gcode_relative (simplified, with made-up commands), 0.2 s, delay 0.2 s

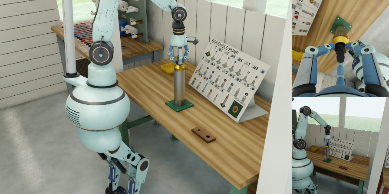R 276 -252 268, 0 0 -100, -97 24 0, 33, tips 0 -25 147, 21 12 147, -21 12 146. Base. Camera -881 -1169 880, 61 62 -49, 69 -72 -6

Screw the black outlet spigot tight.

G91 G1 X0.0 Y0.0 Z0.0 A0.0 B0.1 C23.4 S40.8
